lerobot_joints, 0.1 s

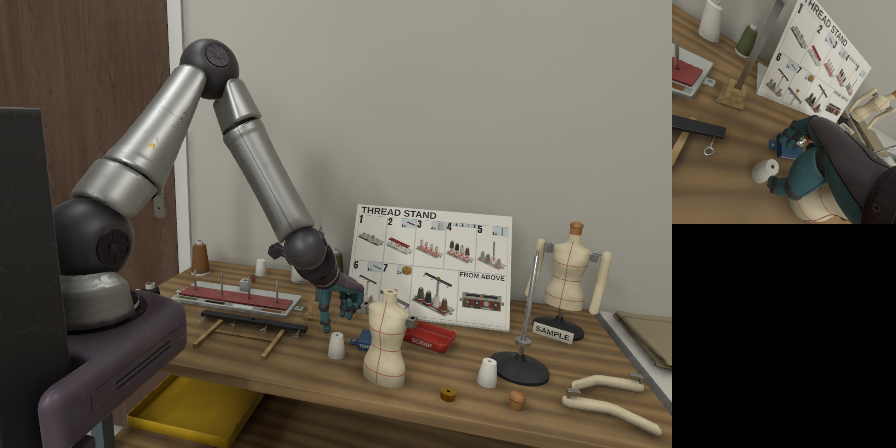R joints 13 45 -38 122 128 42 -132, 423 -274 82, 9 -3 -100, 92 -37 10, 52, tips 15 13 124, 24 80 125, 6 81 125, -10 40 66, -21 39 59. Torso joints 712. Base. Camera -409 -461 507, 94 23 -24, 24 -97 5
{"j1.pos": 12.7, "j2.pos": 44.9, "j3.pos": -38.0, "j4.pos": 122.4, "j5.pos": 128.0, "j6.pos": 42.1, "j7.pos": -131.8, "grip.pos": 54, "thumb_x.pos": 14.9, "thumb_y.pos": 13.4, "thumb_z.pos": 124.3, "index_x.pos": 23.7, "index_y.pos": 80.3, "index_z.pos": 125.4, "middle_x.pos": 6.5, "middle_y.pos": 80.5, "middle_z.pos": 125.4, "ring_x.pos": -10.0, "ring_y.pos": 40.3, "ring_z.pos": 66.2, "little_x.pos": -21.1, "little_y.pos": 39.4, "little_z.pos": 59.4, "t1.pos": 711.7, "forward.pos": 0.0, "left.pos": 0.0, "turn_left.pos": 0.0}

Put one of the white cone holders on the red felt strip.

{"j1.pos": 13.2, "j2.pos": 45.3, "j3.pos": -38.2, "j4.pos": 122.5, "j5.pos": 128.5, "j6.pos": 42.7, "j7.pos": -132.2, "grip.pos": 54, "thumb_x.pos": 15.0, "thumb_y.pos": 13.7, "thumb_z.pos": 124.3, "index_x.pos": 23.7, "index_y.pos": 79.8, "index_z.pos": 125.5, "middle_x.pos": 6.5, "middle_y.pos": 79.8, "middle_z.pos": 125.3, "ring_x.pos": -10.0, "ring_y.pos": 40.3, "ring_z.pos": 66.2, "little_x.pos": -21.6, "little_y.pos": 39.4, "little_z.pos": 59.6, "t1.pos": 711.7, "forward.pos": -0.1, "left.pos": -0.2, "turn_left.pos": 0.0}
